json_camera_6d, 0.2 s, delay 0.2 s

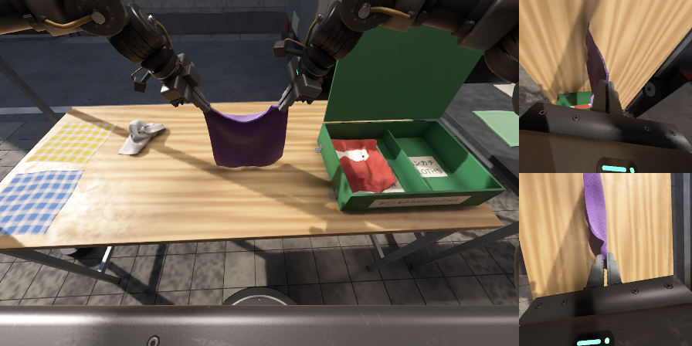R 67 -192 544, -40 38 84, -13 -93 35, 7. L -152 -187 540, 38 34 86, 3 -93 36, 3. Base. Head 0 52. Camera 1374, 0 -62 -79
{"right": {"position": [0.067, -0.192, 0.544], "rotation": [-0.908, -0.030, -0.419, -0.133, -0.926, 0.354], "gripper": 0.007}, "left": {"position": [-0.152, -0.187, 0.540], "rotation": [-0.923, 0.117, 0.368, 0.026, -0.932, 0.361], "gripper": 0.003}, "base": [0.000, 0.000, 0.000], "head": [0.000, 0.908]}

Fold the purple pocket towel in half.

{"right": {"position": [0.075, -0.235, 0.553], "rotation": [-0.901, -0.105, -0.421, -0.034, -0.950, 0.309], "gripper": 0.007}, "left": {"position": [-0.146, -0.228, 0.545], "rotation": [-0.913, 0.157, 0.376, -0.038, -0.951, 0.307], "gripper": 0.000}, "base": [0.000, 0.000, 0.000], "head": [-0.001, 0.908]}
